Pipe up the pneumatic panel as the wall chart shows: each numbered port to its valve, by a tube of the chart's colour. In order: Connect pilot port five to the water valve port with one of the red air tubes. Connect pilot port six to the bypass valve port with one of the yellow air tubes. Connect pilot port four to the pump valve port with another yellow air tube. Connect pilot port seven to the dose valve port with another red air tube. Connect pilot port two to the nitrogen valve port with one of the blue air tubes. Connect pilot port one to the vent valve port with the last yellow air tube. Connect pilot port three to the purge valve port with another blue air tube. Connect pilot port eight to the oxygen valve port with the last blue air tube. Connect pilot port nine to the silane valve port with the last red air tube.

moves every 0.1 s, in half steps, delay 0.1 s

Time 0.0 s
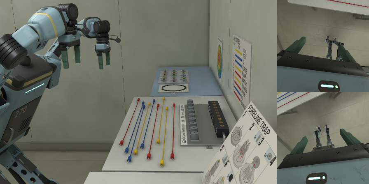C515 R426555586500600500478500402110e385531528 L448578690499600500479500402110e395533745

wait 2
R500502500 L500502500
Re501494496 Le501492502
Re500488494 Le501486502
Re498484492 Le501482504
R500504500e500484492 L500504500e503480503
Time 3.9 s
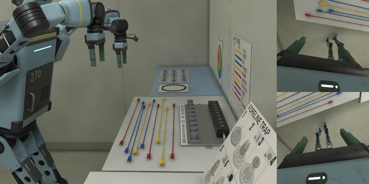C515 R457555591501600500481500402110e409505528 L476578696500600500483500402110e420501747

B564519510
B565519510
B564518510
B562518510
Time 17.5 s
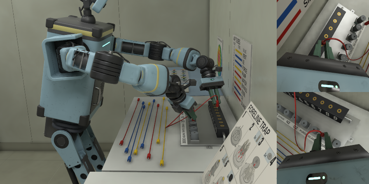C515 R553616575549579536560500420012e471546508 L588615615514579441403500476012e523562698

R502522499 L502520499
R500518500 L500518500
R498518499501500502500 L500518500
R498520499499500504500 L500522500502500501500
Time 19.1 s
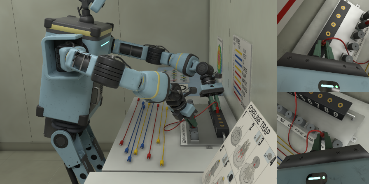C515 R554624574549579537559500419012e473550510 L588624615515579441403501476012e521567694

R497532497497500509500e510500505 L499532502507500504500
R498516499497500505500e504496501 L499516502504500501500e505496517
R500504500499500502500 L498504501502500499500e505490517
R500496500498500501500 L498496501502500499500e501490510
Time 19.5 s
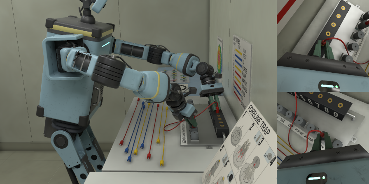C515 R554624574549579537559500420012e473549509 L588624615515579440403501476012e522567696

L498494501
R500494500 L498494501500500500500
hold
hold
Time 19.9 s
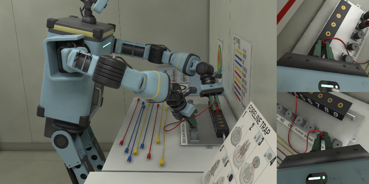C515 R554624574549579536560500420012e473549509 L588624615516579441403501476012e522566698

R498498501 L498498501500500500500
hold
hold
hold
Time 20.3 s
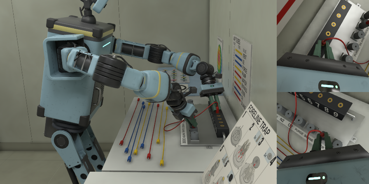C515 R554624574549580536559500420012e473549509 L588624615515580442403501476012e522565697

R498498501502500499516 L498498501498500499516
hold
hold
hold
R498508499 L499510502
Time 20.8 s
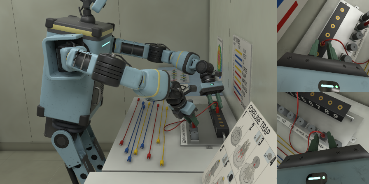C515 R554623574549579537560500420028e473548509 L588622615516579441403502476028e522565697

R491488492 L498490513
R481468485498498501500 L491468526
R471446471487494506500 L478446540511502501500
R462432457475488514500 L463432551526504503500
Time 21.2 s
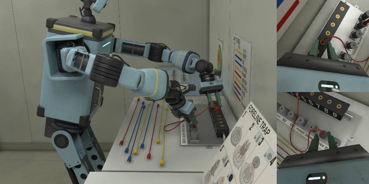C515 R552620573549579537560500420028e470547507 L587619618516579441403502476028e523563702

R459438447466484520500 L450438555538506503500
R460456443459480525500 L444456556547508505500e507420517
R459478441456480528500 L442480559552508505500
R459498441454480528500e516470512 L442498559554508505500
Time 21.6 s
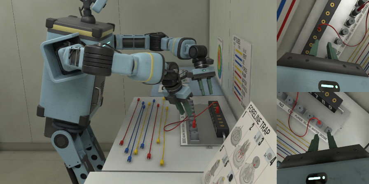C515 R543607562535591521569490428028e465538505 L577606629512592463402506481028e524548711

R461506441454480526500e522470517 L442506559552508505500
R463508440454478526500e522476517 L442508557552508505500
R463510440454480528500e524480518 L442510559552508505500
R463506440456480526500 L444506558551508504500
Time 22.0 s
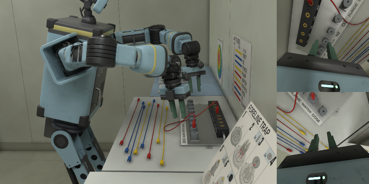C515 R535607549514599492582483445028e469533507 L564607642508600499401508490028e524538709

R463508438456480526500e520502513 L441510559554508505500
R463508440456480526500e517514507 L442508557551508504500
R463518438456480526500 L440518558551508504500
R462528436456478526500e517524507 L437532561552508505500
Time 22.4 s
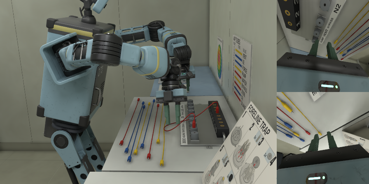C515 R527609536499592461592485463028e472532510 L552608655506593536400507499028e524534704

R460542437456480526500e519532507 L435546561550508506500
R460550437457480523500 L437554561549508504500
R468554447465484521500 L445558552542506502500
R475550459474488516500 L457554538532504501500e498540465
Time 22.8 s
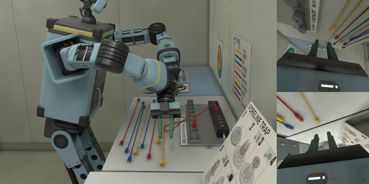C515 R518617522492573432598494482028e477538512 L537617668507573568400503507028e524539697

R486546475484492509500e507542504 L473550523518502503500
R493540490492496502500e502540501 L490542509507502502500
R497526497e503522503 L497526503
R500510500500500500500 L498510501500500500500
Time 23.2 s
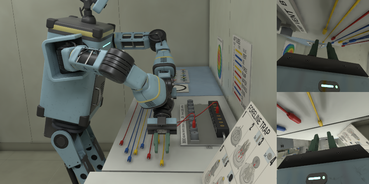C515 R515627515491562422599500489028e479546513 L531628674508562578400500510028e524547691

L500502500
hold
hold
hold
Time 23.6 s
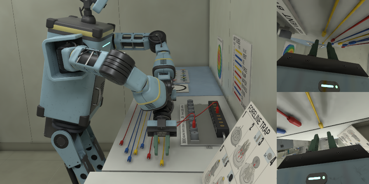C515 R515628515491562422599500489028e479547514 L531629674508562578400500510028e524548691

R501514502500500500492 L502512499500500500492
R499526502500502500500 L504524501
R499530502 L502530501
R501528502 L502528499
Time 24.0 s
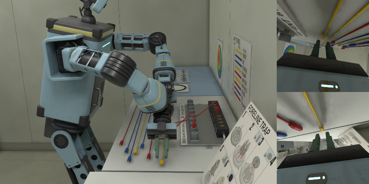C515 R514632516490562422599500488020e480549514 L532633674508562578400500510020e523550690

R500524500 L500524500
R500518500e501518502 L500518500
R500510500 L500510500
hold
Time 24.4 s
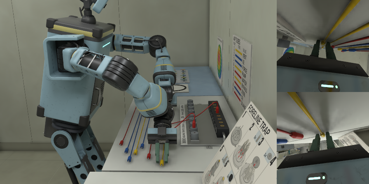C515 R515637516490561422599500488020e481552516 L532637674508561579400500510020e523554689

hold
R500502500501500502480 L500502500500500500480
hold
hold
R498502499500500500500
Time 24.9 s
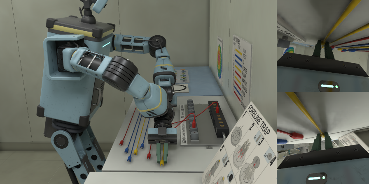C515 R515637516490562422599500488012e481553516 L532637674508561579400500510013e523554689

R496490499 L498490501
R494466500 L496466499
R487432506 L485434498
R470408513501500498500 L466410498e503432516
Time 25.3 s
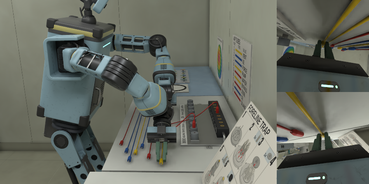C515 R514633516490562422599500488012e480551514 L531634674508561579400500510012e523552690

R478408532506498486500 L473410500492500488500
R510424555516496468500 L499432504480500468500
R536440573522494456500 L522454510473498458500
R544452577525492451500e491478497 L531468512470500455500
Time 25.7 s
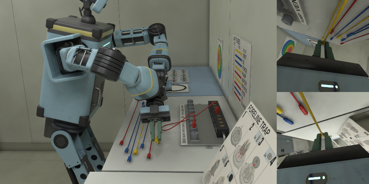C515 R511615523500567426599488490012e472542509 L527616674516566574401513510012e524536696

R545460574525492451500 L531474512467500453500
R545464574527492450500 L529474512469500451500
R546466576529492452500 L528476510467502453500
R549468581530490453500 L529476506466502456500e491474547
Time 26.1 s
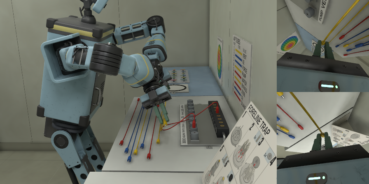C515 R521605540531574441589455490012e471539508 L534610677541571558413548502012e522527707

R553470588534488459500 L530476502463500459500e490480545
R559472593539488463500 L529474498458500463500e489488553
R565476600543486470500 L526474490453502468500e487494562
R571482606548482479500 L523472480451504475500e485498563
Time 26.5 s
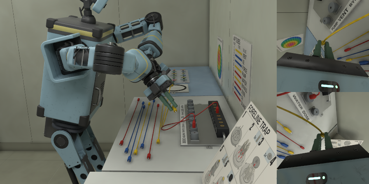C515 R533598559559572463571433481012e474539510 L540605677563568537432572485012e520523718

R574490609551478489500 L521474471449504482500e485504561
R576494607551476497500 L518476463448506493500e481508568
R576498602550476508500 L517478457448508501500e478512567
R578502602550476514500 L513482454448508507500e478518565
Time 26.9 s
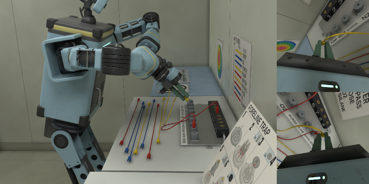C515 R549595583568573500569436466012e480542514 L545599672574567509442570458012e517524732

R580506595546476522500 L511488453450508515500e479522556
R583504584542478527500e551536552 L512494450452508523500e481520547
R580506566534482531500e553556559 L515502452460508528500
R569510544525486534500e551544566 L515508458470508532500
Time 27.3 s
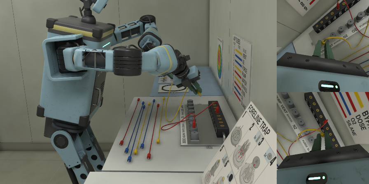C515 R566596604553576537583461461012e490546523 L548596661566572479433543439012e512528744

R562510532518488532500 L516510462474508533500
R555510515515488529500 L524514468478506530500
R547522490512490526500 L535526469482504524500
R546530472510494520500 L543534468485504519500
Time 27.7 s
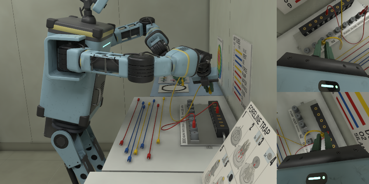C515 R580597611529579553593488466012e500554539 L552598652547579460424513437012e512530746

R534546467506496513500 L539548476489504514500
R516566470502498506500 L528568488e517538478
R504566478 L516568497498500501500e514538483
R500550487 L506550500e508530491
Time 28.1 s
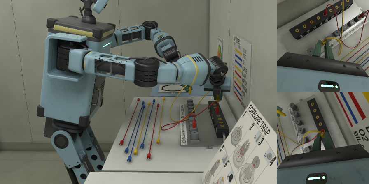C515 R587607606518579558595500469012e504560549 L560609647538580452422500438012e516537741

R501530496 L500530500
R500512500 L500512500
hold
hold
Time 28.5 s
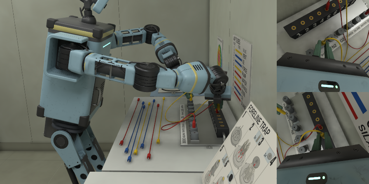C515 R587615604519579558595500469012e503564549 L561616647538579452422500438012e517541739

hold
hold
R502506499 L500510500499500502500
R501514498 L500522500497500503500
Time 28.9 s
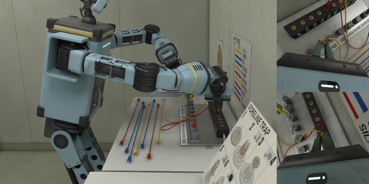C515 R587615604519579558595500469012e503564549 L561616647538579452422500438012e517541740

R500520500502500499500 L498526501
R500520500 L498522499499500502500
R500518500500500500500 L499518498
R501516498498500501500 L500518500
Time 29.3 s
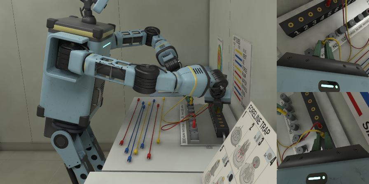C515 R587619604519579559595500469012e503566550 L561621647537579451422497438012e517545739

R499518498 L501516502502500501500
R499522498496500501500 L498520501503500503500
R499532496495500504500 L497528503504498505500
R499542496493500506500 L497536503504498507500
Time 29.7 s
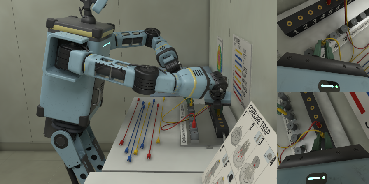C515 R588620604519579558595499469012e503567551 L561623647537579451422498438012e517546738

R499550496 L497544503507500508500
R498554494492500507500 L497542505507500508500
R498552494 L497544505
R498550494 L497542505
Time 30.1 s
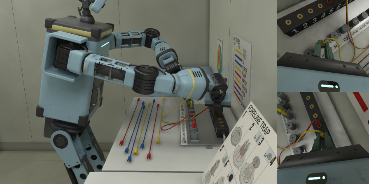C515 R588622604519579559595500469012e504568554 L561625647537579451422498437012e517547738

R499534496493500504500 L497530503506500507500e505500490
R499516498497500503500 L498514501503502503500
R499504498498500501500e498492486 L498504499502502501500
R500496500e499488490 L498496499
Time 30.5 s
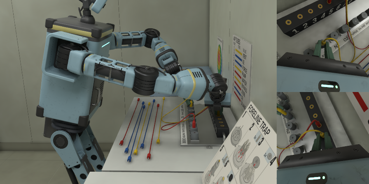C515 R588622604519578559595500469012e503569552 L561625647537578450422498437012e517547739

R500494500 L498496499501500502500
hold
hold
R498498501 L498498501
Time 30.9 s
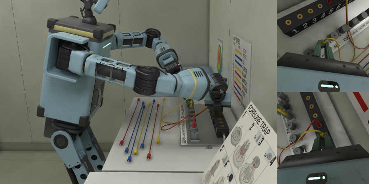C515 R588622604519579558595500469012e503568551 L561625647537579451422498437012e517547739

hold
hold
hold
R498500501502500499516 L498500501500500500516
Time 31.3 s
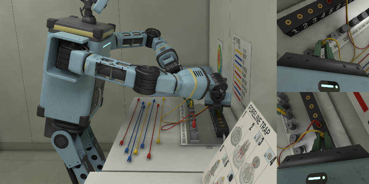C515 R588622604519579558595500469012e503567551 L561625647537579451422497437012e517547739

hold
hold
R498512499
R499504498 L501504502500500500500
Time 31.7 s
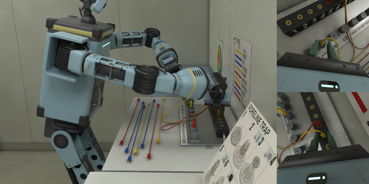C515 R587621604520579559595499469028e503567551 L561624647537579451422498437028e517546739

R497486489 L492486509
R491466476 L481466520502502499500
R473444464488498502500 L474446539513506502500
R451432460473496506500 L471434557528510508500
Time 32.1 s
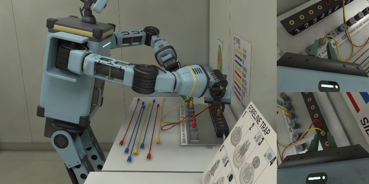C515 R586616600519579558595499469028e502566547 L559619651536580452421499438028e516544742

R436436459461494510500 L470438567539514511500
R428456461455494511500e488430460 L469454572548518513500
R425478464451494510500e491438471 L468478576550520514500
R424498462449494511500e493452483 L468498576551520516500
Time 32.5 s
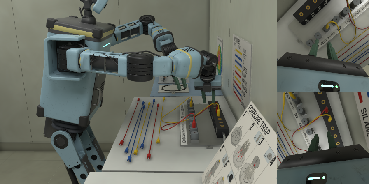C515 R572604592513594532596496473028e499552536 L552607665525593474414509449028e512527745

R424506462450494513500e496462493 L470506576553520516500e504482484
R423508460452494512500e498466499 L470508576552520514500e506494486
R424510462451494510500e499470504 L470510576550520514500e507496483
R424506462449494511500 L471506578552520514500e509502483
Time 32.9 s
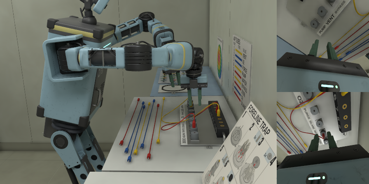C515 R555605583504600496598495479028e497543533 L545608682513599507406515468028e511523743

R422508463450494513500 L471508578552520514500e512512484
R422512463450494513500 L471512578550520514500e512520490
R422518463451494510500 L473518577550520512500e513524488
R418534462452494512500 L472532579550518512500e517522478
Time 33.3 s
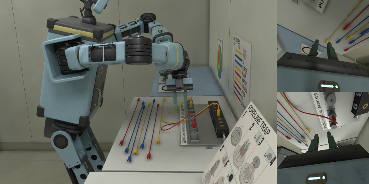C515 R538607575498591459599496484028e498537535 L539610698507591542402513489028e513524741

R415548461452494512500 L470542582550520512500
R416556464453494512500e525516541 L472548579548520513500
R426558470461496510500e526516546 L476552568541516511500e519552480
R443554477469496507500e520532540 L482552551531512507500e514560490
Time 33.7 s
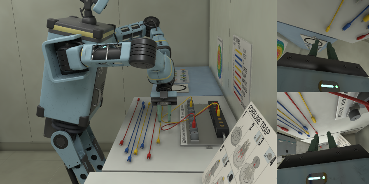C515 R520618566493571430599499490028e502540541 L532619716508570571400504507028e517530736

R464550486480498504500e512538526 L488548531520506504500e510550491
R486542494 L495538512e507532489
R495528497 L499526502
R498512501501500502500 L500512500500502500500
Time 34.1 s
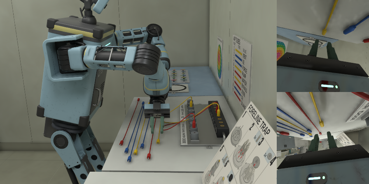C515 R513628564493562422600500491028e505547547 L530629722509561578401500511028e519541734

hold
R501500502
hold
hold
R504512499500502500492 L502512499500496500492
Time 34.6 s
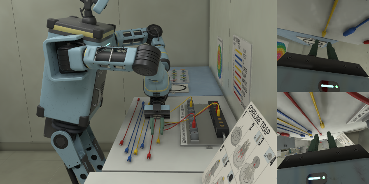C515 R513628564492562422600500491028e505548547 L530629722510561578401500512028e520542733

R506526498499504498500 L502524501
R504532499500504500500 L502530501500496500500
R502528501 L502526501e501528502
R500524500 L502524499e496530507
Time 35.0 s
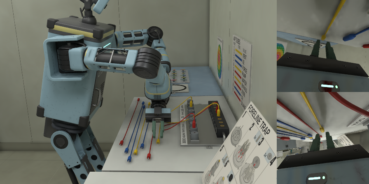C515 R514633564491562422599500488020e505551548 L531634722508561579400500509020e520545732

R500518500 L500520500e496526507
R500510500 L500510500
hold
hold
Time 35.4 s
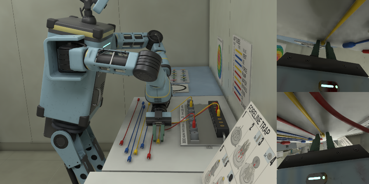C515 R514637564491562422599500488020e505554549 L531637722507561579400500509020e520550733

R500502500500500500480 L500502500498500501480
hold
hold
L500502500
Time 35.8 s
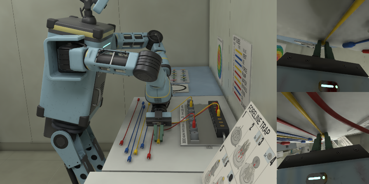C515 R515637564491561421599499488012e505554550 L531637722507561579400500509012e520550733

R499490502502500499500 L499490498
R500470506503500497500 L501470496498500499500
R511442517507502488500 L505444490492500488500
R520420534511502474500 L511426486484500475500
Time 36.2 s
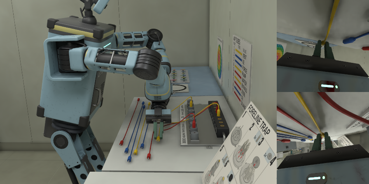C515 R515632565493563423599497488012e505552548 L531633721508563577400502509012e519548734

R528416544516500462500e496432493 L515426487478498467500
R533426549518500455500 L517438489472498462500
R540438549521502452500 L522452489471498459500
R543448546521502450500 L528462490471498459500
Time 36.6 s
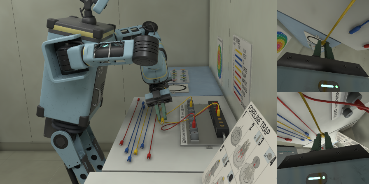C515 R521615575513572431594470486013e504539547 L534618718526571565405529505012e514537744

R549456546521502450500 L534468488471498459500e472484538
R556460548523500451500 L540470486470498457500
R563462550526500453500 L543472483467500460500e469508543
R568462555528500454500 L544470481464500463500e464524548
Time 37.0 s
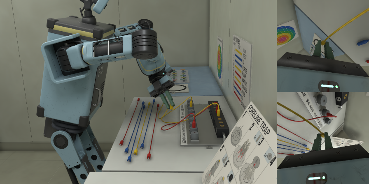C515 R533605585540572444577440477012e503533547 L542611716548572550419558493012e507534754

R568466561531498457500 L540468480463498465500
R568468567536496460500e502496512 L534468475459500466500
R566474574540494467500 L528468467454502472500
R568478582544490474500 L522468460452504479500
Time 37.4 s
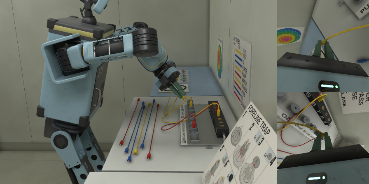C515 R548597599563568462556427461012e504532549 L551604710567569528437573473012e500538763

R569488586547488482500 L518472457448506488500
R570492588549486490500e504530499 L515472452448508495500
R570498588551484497500e504532499 L507474446449510503500
R569502586551482504500e504538501 L501480441448510509500
